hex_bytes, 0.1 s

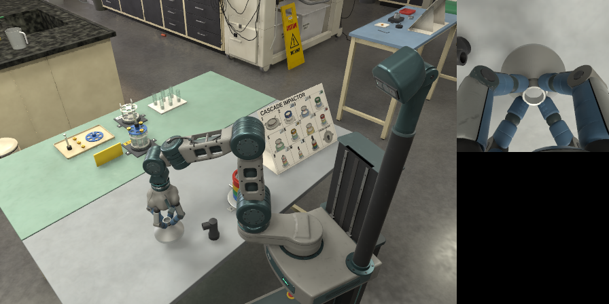R -232 929 840, 0 100 0, -94 0 33, 24, tips 0 -20 155, 22 0 156, 0 23 157, -21 0 156. Base. Camera 1063, -1 61 80, 100 2 0

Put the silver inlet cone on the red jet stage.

74F7A174E7FE80088EF11800800800800800800800800800800800800800800800
